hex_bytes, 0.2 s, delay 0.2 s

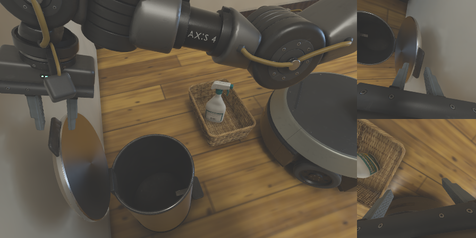R 353 626 844, 0 100 0, 48 0 88, 110. L -214 270 200, -33 92 -20, -89 -37 -25, 35. Camera 902, -1 80 60, 100 2 0

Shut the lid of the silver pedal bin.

8008008008008008000007FC7257E37F48087E3AED
